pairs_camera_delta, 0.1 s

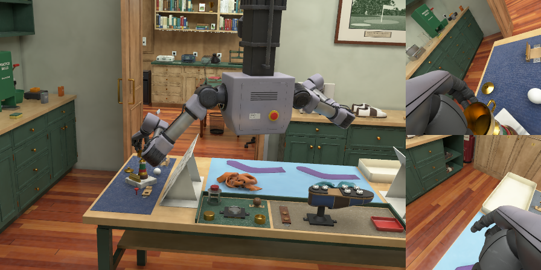R 670 -141 2509, -36 74 56, 93 28 23, 63, tips 15 -7 124, 25 99 126, 5 44 74, -11 40 66, -27 38 59. L -331 90 2275, -3 96 27, 64 23 -73, 54, tips 15 -12 124, 24 -81 125, 5 -82 126, -11 -40 66, -27 -37 59. Base. Camera 906, 3 -96 -27

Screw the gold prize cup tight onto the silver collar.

R: position x=+0 y=+0 z=+0 grip=-1 thumb thumb_x=+0 thumb_y=+0 thumb_z=+0 index index_x=+0 index_y=+0 index_z=+0 middle middle_x=+0 middle_y=+0 middle_z=+0 ring ring_x=+0 ring_y=+0 ring_z=+0 little little_x=+0 little_y=+0 little_z=+0 | L: position x=+0 y=+0 z=+0 grip=-3 thumb thumb_x=+0 thumb_y=+2 thumb_z=+0 index index_x=+0 index_y=+6 index_z=+0 middle middle_x=+0 middle_y=+6 middle_z=+0 ring ring_x=+0 ring_y=+0 ring_z=+0 little little_x=+0 little_y=+0 little_z=+0 | base forward=+0 left=+0 turn_left=+0.0
